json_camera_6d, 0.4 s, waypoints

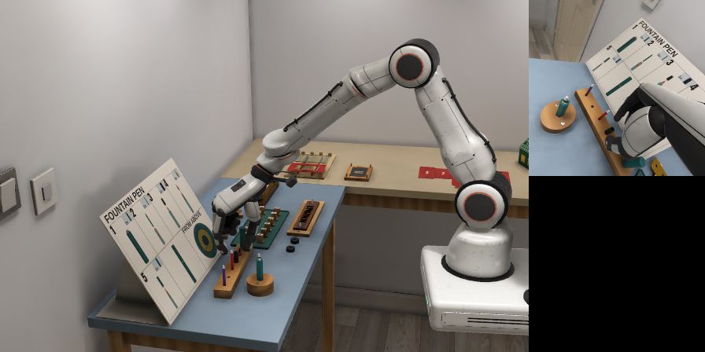R -77 187 1790, -1 94 34, -94 10 -32, 22, tips 21 36 176, 22 97 178, 9 61 105, -14 57 94, -30 56 85. Base. Camera 863, -3 -94 -35
{"arm": {"position": [-0.077, 0.187, 1.790], "rotation": [0.338, 0.324, -0.883, -0.941, 0.105, -0.322], "gripper": 0.022, "thumb": [0.021, 0.036, 0.176], "index": [0.022, 0.097, 0.178], "middle": [0.009, 0.061, 0.105], "ring": [-0.014, 0.057, 0.094], "little": [-0.030, 0.056, 0.085]}, "base": [0.000, 0.000, 0.000]}

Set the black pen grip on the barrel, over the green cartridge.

{"arm": {"position": [-0.076, 0.201, 1.795], "rotation": [0.337, 0.327, -0.883, -0.941, 0.102, -0.322], "gripper": 0.022, "thumb": [0.021, 0.036, 0.176], "index": [0.021, 0.097, 0.178], "middle": [0.009, 0.062, 0.106], "ring": [-0.014, 0.057, 0.093], "little": [-0.030, 0.056, 0.084]}, "base": [0.000, 0.000, 0.000]}
